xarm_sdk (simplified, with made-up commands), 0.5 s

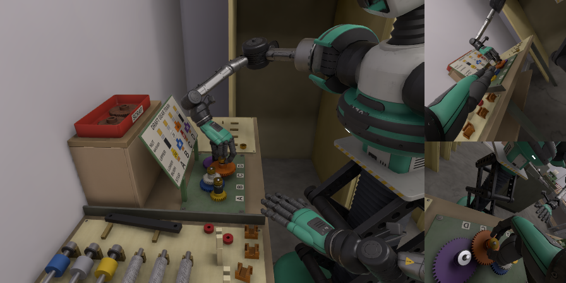R 412 -239 76, 1 1 -100, -76 65 0, 26, tips 15 26 124, 24 67 126, 7 68 125, -10 41 66, -22 39 59. L 318 108 50, 15 -44 -88, -31 83 -47, 30, tips 55 -104 74, 27 -144 97, 4 -153 102, -17 -145 98, -40 -122 85. Base. Camera 578 510 547, -15 -87 -47, -98 19 -3
right.set_servo_cartesian([412.2, -239.4, 75.8, 180.0, 0.7, -130.7])
right.set_gripper_position(234)
right.move_thumb(15.2, 25.9, 124.4)
right.move_index(24.1, 67.2, 125.6)
right.move_middle(6.7, 67.5, 125.3)
right.move_ring(-9.8, 40.6, 65.8)
right.move_little(-21.6, 38.9, 59.4)
left.set_servo_cartesian([318.3, 108.1, 50.3, -152.1, -0.6, -160.1])
left.set_gripper_position(266)
left.move_thumb(55.4, -103.6, 74.4)
left.move_index(26.9, -143.8, 96.6)
left.move_middle(4.4, -153.5, 102.2)
left.move_ring(-17.3, -144.6, 97.8)
left.move_little(-39.9, -122.5, 85.4)
base.move(0.0, 0.0, 0.0)

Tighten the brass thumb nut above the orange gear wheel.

right.set_servo_cartesian([412.1, -239.7, 76.4, 180.1, 0.0, -109.9])
right.set_gripper_position(30)
right.move_thumb(17.6, 54.7, 114.4)
right.move_index(21.9, 52.4, 121.2)
right.move_middle(5.5, 53.4, 120.1)
right.move_ring(-9.9, 40.6, 62.8)
right.move_little(-20.6, 38.9, 56.4)
left.set_servo_cartesian([318.1, 108.3, 50.4, -152.0, -0.6, -160.1])
left.set_gripper_position(265)
left.move_thumb(55.8, -103.8, 73.6)
left.move_index(27.5, -142.9, 97.0)
left.move_middle(4.3, -152.8, 101.8)
left.move_ring(-17.4, -144.7, 97.7)
